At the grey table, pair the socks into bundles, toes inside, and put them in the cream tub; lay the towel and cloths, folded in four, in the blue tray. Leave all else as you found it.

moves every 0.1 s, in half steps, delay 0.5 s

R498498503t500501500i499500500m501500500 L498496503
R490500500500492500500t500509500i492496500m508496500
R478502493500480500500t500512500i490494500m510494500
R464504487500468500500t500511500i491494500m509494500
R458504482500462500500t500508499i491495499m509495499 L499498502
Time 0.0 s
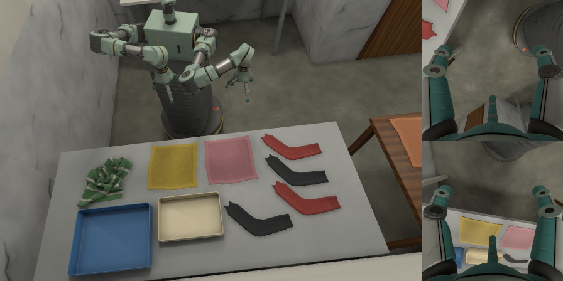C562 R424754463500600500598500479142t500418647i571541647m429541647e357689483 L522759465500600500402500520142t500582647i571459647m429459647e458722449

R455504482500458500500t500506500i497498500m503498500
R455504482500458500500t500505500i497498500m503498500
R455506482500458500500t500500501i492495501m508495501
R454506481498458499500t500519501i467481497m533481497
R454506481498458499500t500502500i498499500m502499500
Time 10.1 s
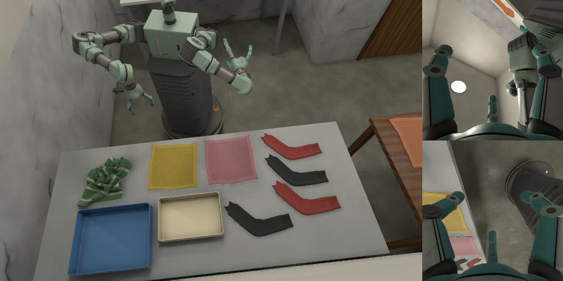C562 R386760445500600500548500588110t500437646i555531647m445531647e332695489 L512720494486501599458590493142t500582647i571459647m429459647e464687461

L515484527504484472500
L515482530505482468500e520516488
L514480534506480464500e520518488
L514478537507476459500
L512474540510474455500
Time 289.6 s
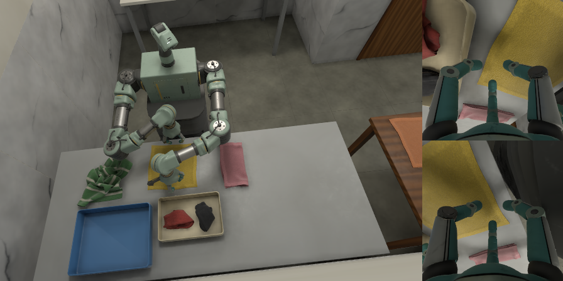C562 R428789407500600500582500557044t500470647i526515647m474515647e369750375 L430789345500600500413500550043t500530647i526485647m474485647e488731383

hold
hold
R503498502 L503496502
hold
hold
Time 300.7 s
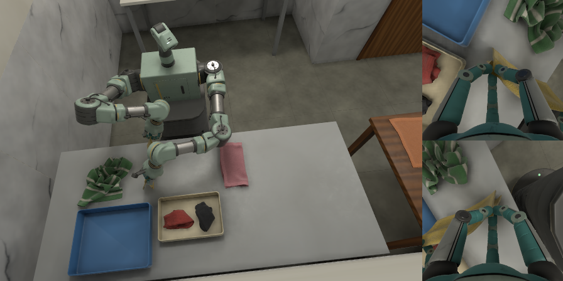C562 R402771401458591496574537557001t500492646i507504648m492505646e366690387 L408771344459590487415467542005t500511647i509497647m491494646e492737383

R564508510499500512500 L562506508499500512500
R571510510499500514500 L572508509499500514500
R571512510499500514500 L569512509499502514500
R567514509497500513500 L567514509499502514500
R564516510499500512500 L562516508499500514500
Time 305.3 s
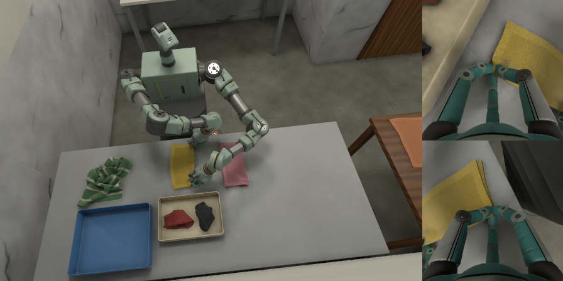C562 R452801406446584495568547556001t500492646i507504648m492505646e425718389 L458801349447584487421456543004t500512647i509499646m492496645e538764405

R498494503501500493500t500479502i520512501m483511502 L498494503501500493500t500517501i517486501m481489503
R498494503501500493500t500488502i514508502m488507502 L498494503501500493500t500511501i513491502m487493502
R499494502501500493500t500497501i505503501m496503501 L499492502501500493500t500503500i505497501m496497501
R499494502501500493500t500501500 L499492502501500493500t500499500
R499494502501500493500t500502500m501499500 L499492502501500493500i499501500
R499492502501498493500 L499492502501500493500m501501500
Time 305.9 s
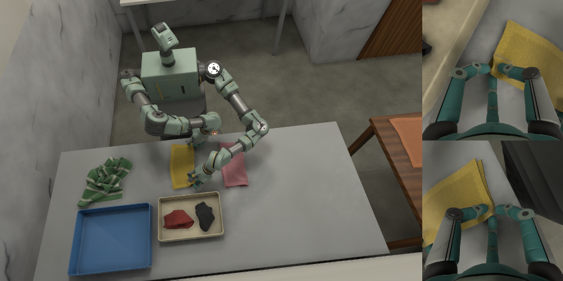C562 R452801406448586495569545556032t500474646i519511646m480512646e424718388 L458801349449585486419459543032t500526646i520489646m480488646e537763405

R499488502501496488500 L499488502500500490500
R499484502504494485500 L499484502501500486500
R497478500504492482500 L498476503502500481500
R497472500505490481500 L499470504502500478500
R496466499505490478500 L501462506502500478500
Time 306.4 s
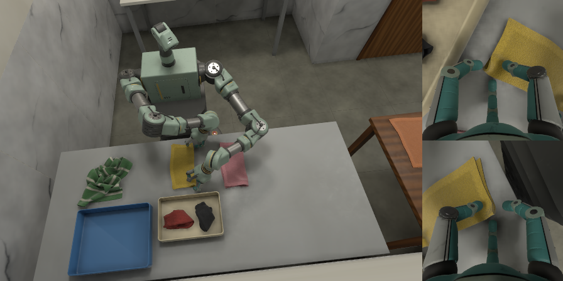C562 R453800406453588496571541557041t500472647i525514647m476514647e421718387 L458800349453588487418463542041t500528647i525486647m476485647e536760403

R497460500505490478500 L502454507502500478500
R498454499505490478500 L504446508502500478500
R500450497506490479500 L504442508502500478500e479440478
R498446496506490479500 L504436508502500478500e478438480
R498442496506490479500 L505434509502500478500e475434480
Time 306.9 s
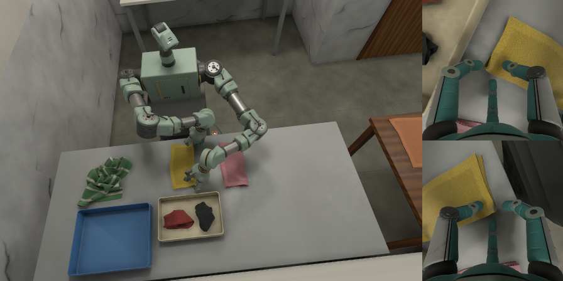C562 R453796406463593496572531562040t500472647i525514647m476514647e414715384 L458796349464592488414472542040t500528647i525486647m476486647e534753399

R498438496505490478500e461482495 L505430509502500478500e475430483
R500438497505490481500e449474493 L505430509502500478500e474430485
R498452499504492485500 L504446508502500484500
R497472500502496491500
hold
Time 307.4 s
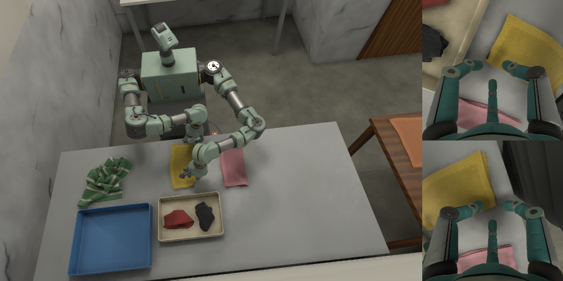C562 R453787405477597497572519567040t500472647i525514647m476514647e405710381 L460786350477597489411484542040t500528647i525486647m476486647e530741395

hold
hold
hold
R471482482501490498500t500498500i501501500m498501500 L508482509500496497500
R445466464501480496500 L520468516499494494500
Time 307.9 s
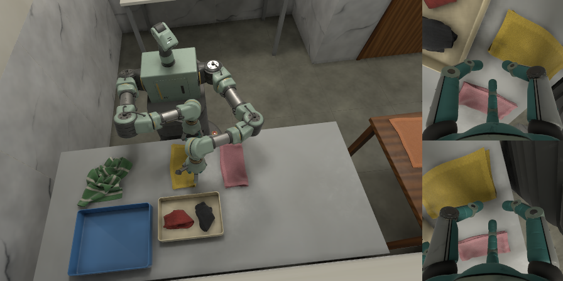C562 R454779405486599499570511571040t500472647i525514647m476514647e398707381 L461777351487599490409492542040t500528647i525486647m476486647e527732394

R419452448503474492500 L531456522501492493500
R408448442503470492500i501500500 L535452527501490493500
R403450442503468492500 L536450529501490493500
R405452440502468491500 L538452530501488493500
R403456442502468491500 L538454530502490491500
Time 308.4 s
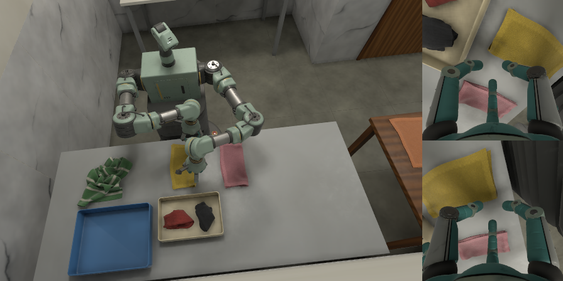C562 R451777402487599498567510574042t500471647i525515647m475514647e394705380 L463775352488599490409493540040t500528647i525486647m476486647e528730394

R402458440503468492500 L538458530503488492500
R399460441503468492500 L538460530503490492500
R398464439503468492500 L539462531503488492500
R398468439502468491500 L539464531502490491500
R398472439501468493500 L538466533501490493500
